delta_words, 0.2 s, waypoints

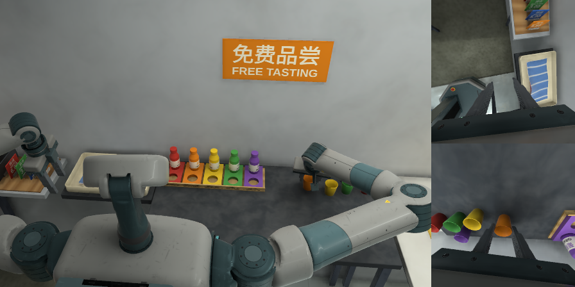R 342 1026 1036, 13 87 48, -97 0 26, 45. L -536 887 896, 1 98 18, 10 -18 98, 59. Base. Camera 1076, -1 63 77, 100 1 0

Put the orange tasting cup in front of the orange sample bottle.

R left 1 up 28 tipaway 0 close 3 L right 0 B500500500
